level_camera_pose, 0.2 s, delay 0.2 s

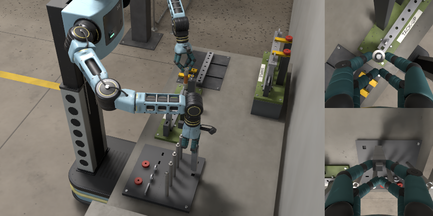R 113 1153 1023, 0 100 0, -30 0 -96, 17, tips 19 -16 129, 19 17 130, -19 5 126, -19 -5 126. L 116 1184 1576, 11 94 -33, -96 1 -29, 19, tips 18 17 130, 19 -18 131, -19 -7 127, -19 7 127. Base. Camera 1319, 0 68 73, 100 0 0
R528788506500600500470500404017t500500500i500500500m500500500r500500500 L529796644511594467404501471019t500500500i500500500m500500500r500500500 B500500500

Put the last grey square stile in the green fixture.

R526780523502600499514499401002t499529484i500458471m500472479r500528479 L529796644511594467404501471033t500507501i500493500m500485503r500515503
